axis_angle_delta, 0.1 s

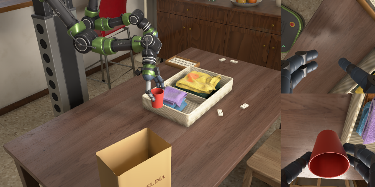R 707 -167 168, 27 2 -96, -9 100 0, 51, tips 0 -34 145, 12 34 146, -12 35 147. L 399 276 152, 14 -2 -99, 90 43 12, 36, tips 0 27 145, 12 -26 146, -12 -26 147. Base. Camera 1334 -1145 864, -51 69 -51, 82 57 -4

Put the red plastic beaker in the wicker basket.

right position: -0.1 -0.1 0.1; gripper: 3.6; thumb: 0.0 0.7 -0.1; index: 0.0 -0.6 -0.1; middle: 0.0 -0.6 -0.1
left position: -0.1 -0.1 0.1; thumb: 0.0 0.0 0.0; index: 0.0 -0.1 0.0; middle: 0.0 0.0 0.0
base: 0.4 0.2 0.4
